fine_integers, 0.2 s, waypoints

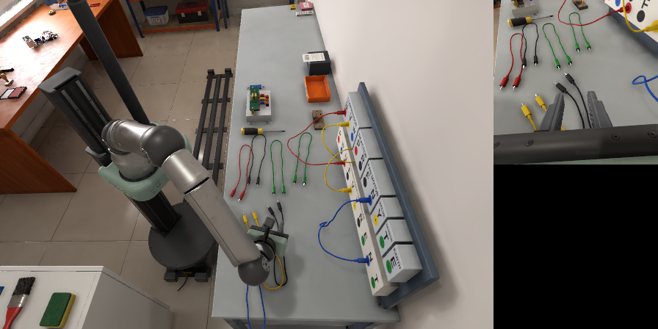R 618 36 919, -19 80 -57, 97 23 0, 33. Base. Camera 809 -284 1710, -39 48 -79, 84 53 -10
61816,3622,91940,-14157,-17935,-7377,3283,0,0,0

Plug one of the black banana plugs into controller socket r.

60076,4934,90091,-12220,-18980,-6355,3282,-2,10,0
